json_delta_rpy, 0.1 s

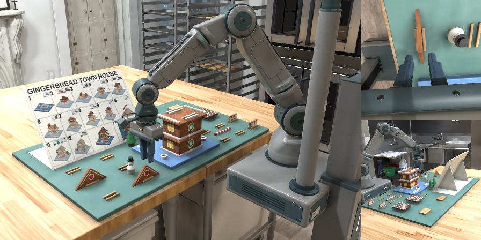R 335 423 996, 0 0 -100, 100 1 0, 22. Base. Camera -483 1089 1547, 66 -66 -37, -71 -71 0

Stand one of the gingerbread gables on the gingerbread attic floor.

{"arm": {"position": {"x": 0.0, "y": -0.1, "z": -3.0}}}
